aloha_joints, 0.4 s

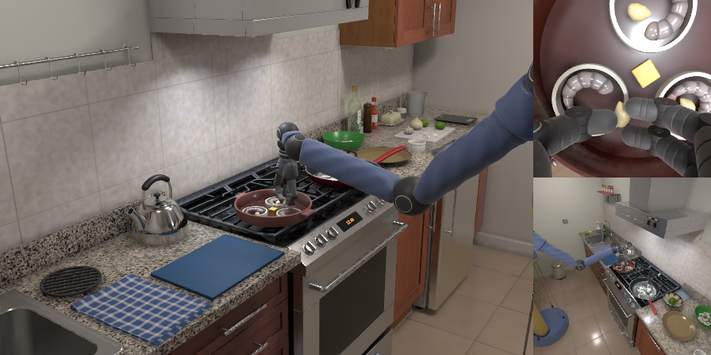R joints 27 33 33 67 31 -106 1, 649 -938 995, 3 -3 -100, 25 -97 4, 5, tips 0 -16 159, 15 12 160, -15 10 160. Torso joints 939. Base. Camera 868 1058 1780, -7 -94 -32, -100 8 -3
[0.469, 0.569, 0.584, 1.164, 0.541, -1.858, 0.026, 0.03, 0.000, -0.016, 0.159, 0.015, 0.012, 0.160, -0.015, 0.010, 0.160, 0.939, 0.000, 0.000, 0.000]

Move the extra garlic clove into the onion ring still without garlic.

[0.416, 0.571, 0.525, 1.231, 0.660, -1.956, 0.213, 0.01, 0.000, -0.015, 0.159, 0.015, 0.011, 0.160, -0.015, 0.008, 0.160, 0.939, 0.000, 0.000, 0.001]
